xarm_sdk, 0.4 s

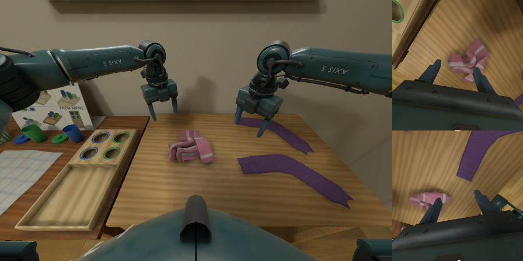R 444 -177 305, 0 0 -100, -75 -66 0, 77. L 535 123 293, 1 -1 -100, 51 -86 1, 76. Base. Head 0 43. Camera 112 0 596, 73 0 -68, 0 -100 0
right.set_servo_cartesian([443.8, -176.7, 305.1, -179.9, 0.1, -48.9])
right.set_gripper_position(595)
left.set_servo_cartesian([534.7, 122.8, 292.7, 179.3, -0.1, 30.3])
left.set_gripper_position(588)
base.move(0.0, 0.0, 0.0)
head.move(-0.1, 43.0)

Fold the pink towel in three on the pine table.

right.set_servo_cartesian([442.2, -142.9, 288.6, -180.0, 0.0, -78.9])
right.set_gripper_position(328)
left.set_servo_cartesian([555.7, 110.6, 278.5, 178.6, 0.0, 49.0])
left.set_gripper_position(329)
base.move(-0.3, 0.1, 0.0)
head.move(0.0, 43.0)
